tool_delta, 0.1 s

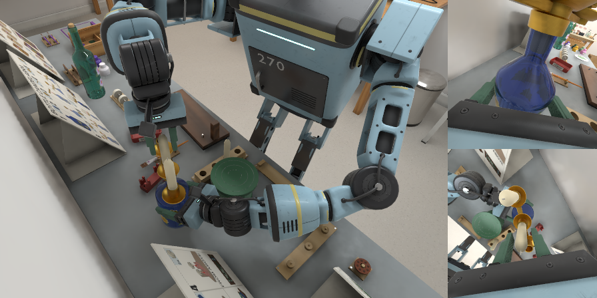R -123 477 436, 2 100 0, -96 2 -29, 36. L -128 685 439, -82 35 46, 49 -1 87, 89. Base. Camera 776, 2 74 67, 100 -2 0

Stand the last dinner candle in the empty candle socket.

R500500482 L500500500500500500490 B500500500
